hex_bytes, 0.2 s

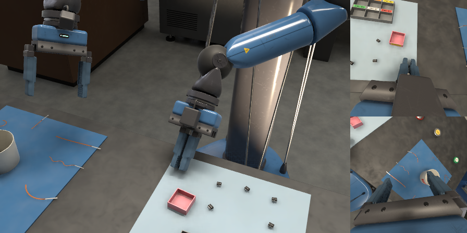R -235 396 573, -9 85 -52, -81 -37 -46, 94. L 13 528 500, -33 72 -61, -88 0 47, 9. Camera 549, 0 63 78, 100 -1 0

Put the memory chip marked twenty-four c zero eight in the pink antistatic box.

8008008008008008000008837FB78E800800800EB0
